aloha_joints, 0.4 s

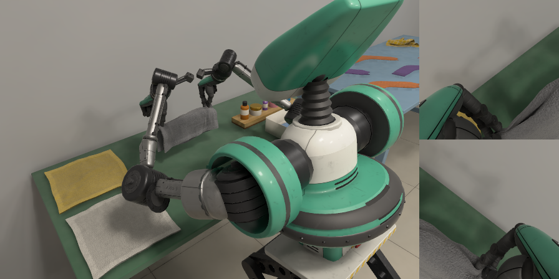R joints 72 21 -37 95 31 -101 37, 620 -112 185, 1 0 -100, 100 -1 1, 0, tips 12 44 123, 26 49 125, 6 63 122, -10 43 56, -22 42 51. L joints 75 22 -40 94 33 -100 39, 622 103 184, 1 0 -100, -100 0 -1, 0, tips 16 -34 123, 25 -48 125, 7 -46 125, -10 -43 56, -22 -42 51. Torso joints 186. Base. Camera -251 535 694, 68 -51 -53, -62 -79 -4
[1.306, 0.384, -0.706, 1.633, 0.584, -1.738, 0.682, 0.00, 0.016, -0.034, 0.123, 0.025, -0.048, 0.125, 0.007, -0.046, 0.125, -0.010, -0.043, 0.056, -0.022, -0.042, 0.051, 1.262, 0.368, -0.641, 1.659, 0.533, -1.768, 0.650, 0.00, 0.012, 0.044, 0.123, 0.026, 0.049, 0.125, 0.006, 0.063, 0.122, -0.010, 0.043, 0.056, -0.022, 0.042, 0.051, 0.186, 0.000, 0.000, 0.000]

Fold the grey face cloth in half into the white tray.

[1.265, 0.380, -0.707, 1.840, 0.584, -1.879, 0.789, 0.00, 0.019, -0.067, 0.108, 0.018, -0.031, 0.116, 0.003, -0.031, 0.115, -0.010, -0.042, 0.056, -0.021, -0.041, 0.051, 1.176, 0.492, -0.569, 1.916, 0.608, -1.894, 0.698, 0.00, 0.020, 0.073, 0.106, 0.017, 0.030, 0.117, 0.006, 0.059, 0.120, -0.011, 0.042, 0.057, -0.021, 0.041, 0.052, 0.186, 0.000, 0.000, 0.000]
